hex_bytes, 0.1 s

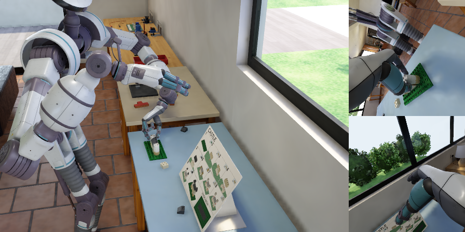R -20 506 1206, 57 61 55, 76 -14 -63, 119, tips 21 -14 152, 30 130 154, 6 130 155. L -125 1074 1832, 13 85 -52, 97 1 26, 16, tips 19 -33 152, 23 -81 155, 9 -56 78. Base. Camera 1135, 0 46 89, 100 0 0

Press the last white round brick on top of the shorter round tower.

800800800800800800000800800800800800800800800800800800800800800800DE280380F802800800800800800800800800800
